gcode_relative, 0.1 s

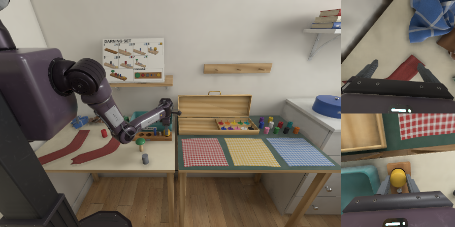R 458 -461 858, 0 0 -100, -100 0 0, 42. L 495 248 884, 0 0 -100, 67 -74 0, 110. Base. Camera -435 -520 1482, 88 3 -48, 2 -100 -2

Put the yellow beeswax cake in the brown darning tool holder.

T1 G91 G1 X0.5 Y0.9 Z-1.9 A0.0 B0.0 C0.0 S37.5
